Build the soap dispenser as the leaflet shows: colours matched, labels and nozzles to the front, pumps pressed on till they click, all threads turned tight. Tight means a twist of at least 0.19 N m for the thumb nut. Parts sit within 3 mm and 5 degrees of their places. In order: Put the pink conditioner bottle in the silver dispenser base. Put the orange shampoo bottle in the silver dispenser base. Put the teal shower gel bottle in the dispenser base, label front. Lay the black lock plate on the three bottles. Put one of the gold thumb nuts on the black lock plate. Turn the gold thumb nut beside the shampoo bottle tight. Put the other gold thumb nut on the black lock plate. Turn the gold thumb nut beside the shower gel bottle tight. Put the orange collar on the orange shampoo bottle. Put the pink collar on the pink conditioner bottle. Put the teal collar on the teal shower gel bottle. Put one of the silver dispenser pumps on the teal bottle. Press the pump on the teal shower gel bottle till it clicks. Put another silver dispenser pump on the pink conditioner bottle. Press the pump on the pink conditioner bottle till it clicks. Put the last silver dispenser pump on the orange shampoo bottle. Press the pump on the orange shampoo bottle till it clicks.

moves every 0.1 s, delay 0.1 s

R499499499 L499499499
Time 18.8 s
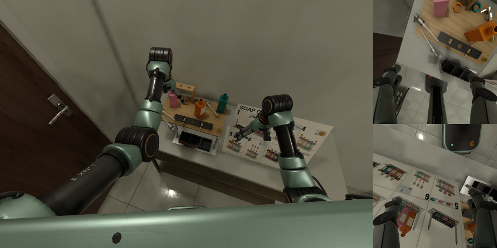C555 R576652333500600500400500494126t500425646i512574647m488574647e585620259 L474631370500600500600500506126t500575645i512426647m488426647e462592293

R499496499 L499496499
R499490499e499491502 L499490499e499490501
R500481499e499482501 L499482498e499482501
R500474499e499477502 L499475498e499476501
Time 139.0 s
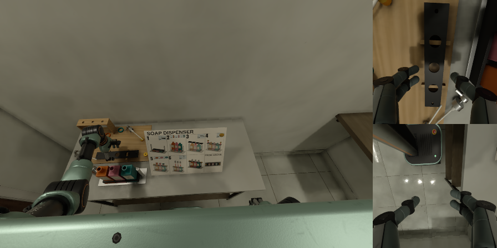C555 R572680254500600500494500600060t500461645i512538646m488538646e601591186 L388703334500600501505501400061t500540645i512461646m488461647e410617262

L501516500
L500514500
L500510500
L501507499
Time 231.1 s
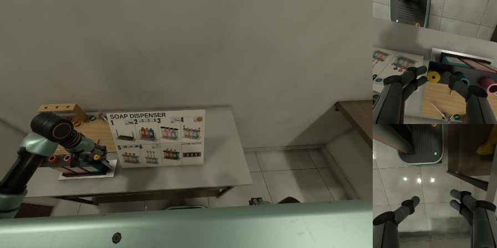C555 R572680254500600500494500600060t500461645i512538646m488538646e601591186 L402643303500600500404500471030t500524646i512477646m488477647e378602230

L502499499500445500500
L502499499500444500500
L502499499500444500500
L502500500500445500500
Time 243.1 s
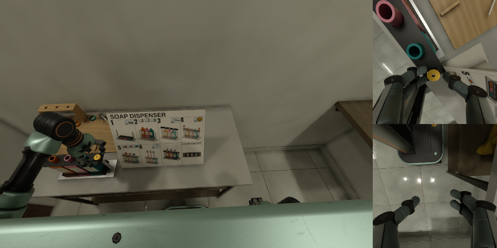C555 R572680254500600500494500600060t500461645i512538646m488538646e601591186 L403643304500600500553500585028t500523646i512478647m488478647e381605231

Lt500495500i500501499m500505500
Lt500496501i500501500m500504501
Lt500502501i500500501m500504501
Lt500499500i500501500m500501500
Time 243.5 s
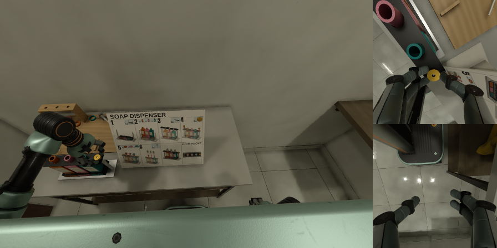C555 R572680254500600500494500600060t500461645i512538646m488538646e601591187 L403643304500600500553500585018t500517646i512480647m488483647e381605231

Lt500494497i500506498m500504498
Lt500488496i500509497m500508497
Lt500487495i500510497m500510496
hold
Lt500488495i500510496
Li500510497
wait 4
L499499500
hold
hold
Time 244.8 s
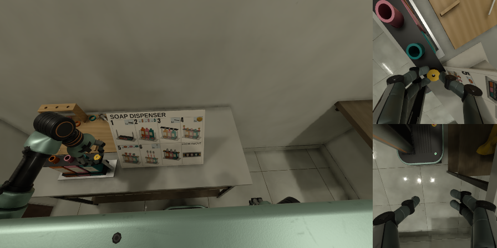C555 R572680254500600500494500600060t500461645i512538646m488538646e601591186 L403643304501600500553500585015t500516645i512481646m488485646e381605231

L500499499500521500500
L500499499500543500500
L500499498500555500500
L500499498501556500500
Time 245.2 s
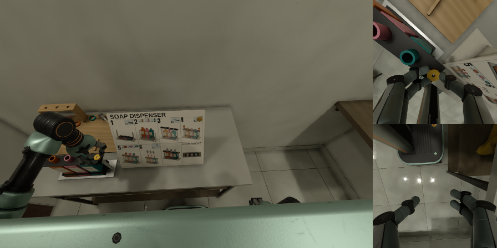C555 R572680254500600500494500600060t500461645i512538646m488538646e601591187 L403643304500600499580500559015t500516645i512481646m488485646e381605231

L500499498501557500500
L499499499500556500500
L499499499500557500500
L499499499500556499500
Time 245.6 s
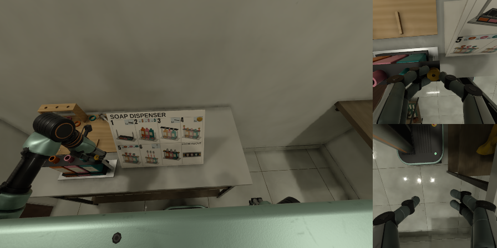C555 R572680254500600500494500600060t500461645i512538646m488538646e601591187 L403643304500600500599500485015t500516645i512481646m488485646e380604230

L499499499500556499500
L499499499500555500500
L499499499500555500500
L499499499500555500500
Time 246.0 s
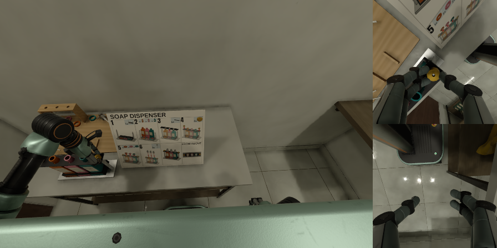C555 R572680254500600500494500600060t500461645i512538646m488538646e601591186 L403643303500600500558500419015t500516645i512481646m488485646e379602230

L499499500500555500500
L499499500500555500500
L499499500500555500500
L499499500500556499500
